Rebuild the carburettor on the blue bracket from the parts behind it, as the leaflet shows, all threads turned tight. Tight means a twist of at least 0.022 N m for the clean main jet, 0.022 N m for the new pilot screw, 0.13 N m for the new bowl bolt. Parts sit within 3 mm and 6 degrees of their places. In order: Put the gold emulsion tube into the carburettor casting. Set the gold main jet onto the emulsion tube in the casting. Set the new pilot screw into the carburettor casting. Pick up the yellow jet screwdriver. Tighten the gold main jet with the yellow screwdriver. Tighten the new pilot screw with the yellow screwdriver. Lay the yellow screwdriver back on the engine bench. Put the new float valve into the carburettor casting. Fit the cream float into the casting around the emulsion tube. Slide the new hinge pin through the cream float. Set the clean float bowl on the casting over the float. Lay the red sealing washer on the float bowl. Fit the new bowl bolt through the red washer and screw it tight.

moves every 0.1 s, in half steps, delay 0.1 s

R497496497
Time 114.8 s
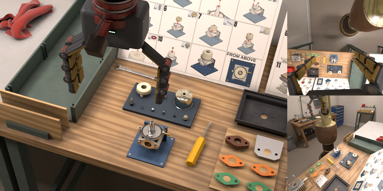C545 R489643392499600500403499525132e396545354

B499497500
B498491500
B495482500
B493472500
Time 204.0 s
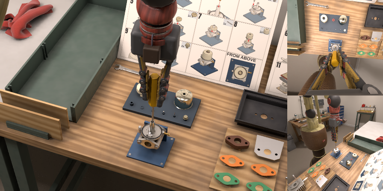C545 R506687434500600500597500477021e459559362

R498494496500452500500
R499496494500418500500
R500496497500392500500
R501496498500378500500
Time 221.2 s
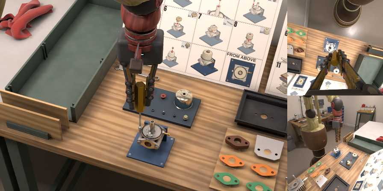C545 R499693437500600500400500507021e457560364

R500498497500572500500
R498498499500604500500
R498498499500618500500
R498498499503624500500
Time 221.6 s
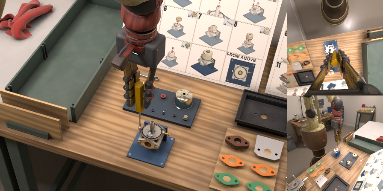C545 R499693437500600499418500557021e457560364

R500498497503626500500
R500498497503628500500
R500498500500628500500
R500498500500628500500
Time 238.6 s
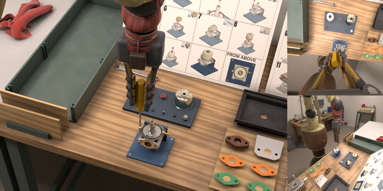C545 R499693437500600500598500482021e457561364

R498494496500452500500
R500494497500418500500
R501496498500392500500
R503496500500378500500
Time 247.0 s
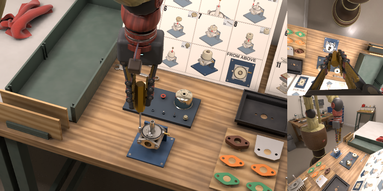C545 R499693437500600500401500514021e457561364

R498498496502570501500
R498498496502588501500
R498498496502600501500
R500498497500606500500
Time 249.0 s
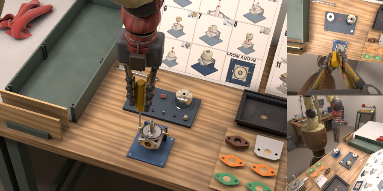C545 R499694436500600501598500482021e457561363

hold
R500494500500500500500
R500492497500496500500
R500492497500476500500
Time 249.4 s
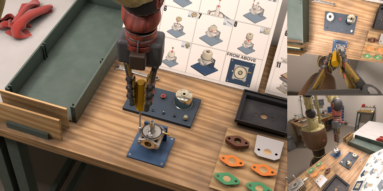C545 R499693437500600500598500482021e457561364

R499494494500452500500
R501494496500418500500
R501496498500392500500
R502496501500378500500
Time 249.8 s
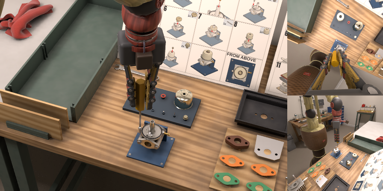C545 R499693436500600500597500524021e457561363

R500498500500374500500
R500496500500374500500
R500496500500374500500
R500496500498374499500
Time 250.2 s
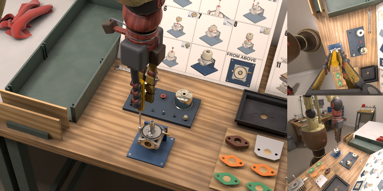C545 R499693437500600500543500590021e457561363

R498498499498372499500
R497498500500372500500
R497496500500374500500
R498496499500374500500
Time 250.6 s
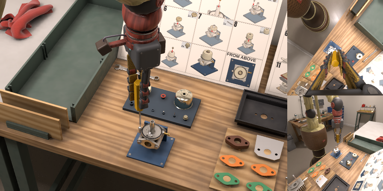C545 R499693437500600500457500590021e457561364

R498496499498376499500
R498498499498394499500
R498498499500416500500
R497500497500440500500
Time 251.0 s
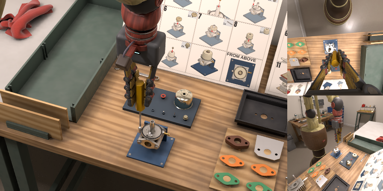C545 R499693437500600500405500532021e457561364

R498500496500460500500
R498500496500480500500
hold
R499498494
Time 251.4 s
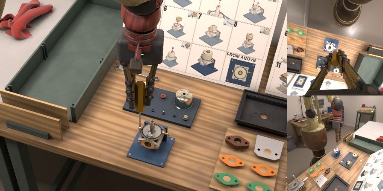C545 R499693437500600500400500507021e457561364

hold
R499498494
hold
R499496494
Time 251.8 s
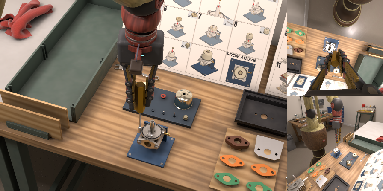C545 R499693437500600500400500508021e457561364

hold
R500498497
hold
R500500500
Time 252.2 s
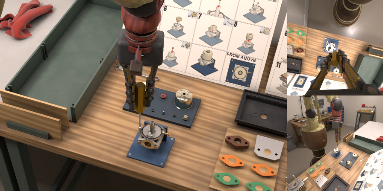C545 R499694437500600501400500508021e457561363

hold
hold
hold
R500498497500514500500
R498498499500532500500
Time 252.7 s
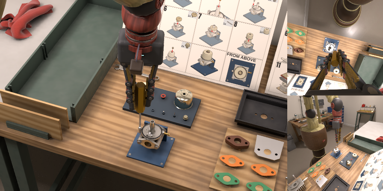C545 R499694437500600500400500508021e457561364

R498498499500554500500
R498498499500568500500
R500498497500572500500
R500498497500568500500
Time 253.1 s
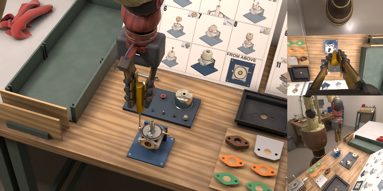C545 R499694437500600499408500540021e457561364

R500498497500562500500
R500498497501556498500
R500498497501536498500
hold
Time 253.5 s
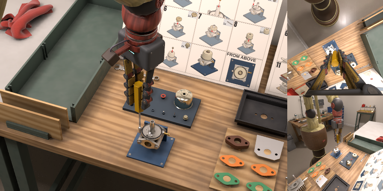C545 R499694437500600500435500576021e457561364

R500498497500502500500
hold
R500498497500502500500
R498498499500514500500
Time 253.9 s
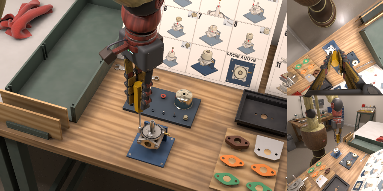C545 R499694437500600500440500580021e457561364

R498498499500530500500
R498498499500538500500
R500498497500540500500
R500498497500540500500
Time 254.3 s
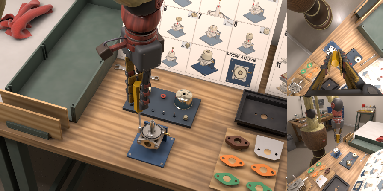C545 R499694437500600500458500591021e457561364

R500498497500538500500
R500498497500528500500
R500498497500520500500
R500498497500514500500
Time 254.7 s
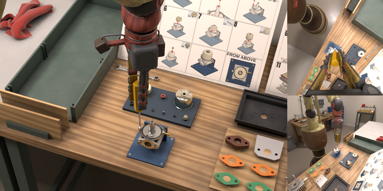C545 R499694437500600500480500598021e457561364

R500498497500514500500
R500498497500512500500
R498498499500514500500
R498498499500524500500
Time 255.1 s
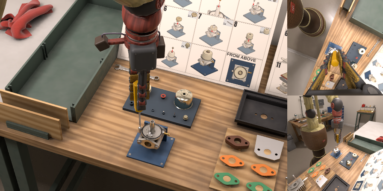C545 R499694437500600500489500599021e457561364

R498498499500534500500
R500498497500538500500
R500498497500538500500
R500498497500530500500
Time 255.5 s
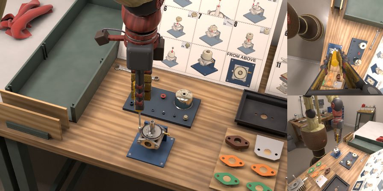C545 R499694437500600500513500599021e457561364

R500498497500520500500
R500498497500514500500
R500498497500512500500
R498498499500512500500
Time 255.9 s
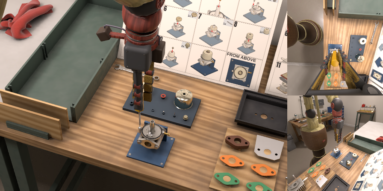C545 R499694437499600500527500596021e457561364

R498498499500512500500
R498498499500514500500
R500498497500514500500
R500498497500512500500
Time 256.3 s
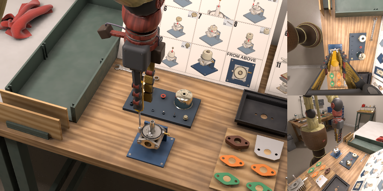C545 R499694437500600500536500593021e457561364

R500498497500512500500
R500498497501514498500
R500498497501516498500
R498498499500524500500
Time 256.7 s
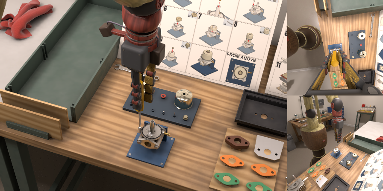C545 R499694437500600500545500590021e457561364

R498498499500532500500
R498498499500538500500
R500498497500540500500
R500498497500540500500
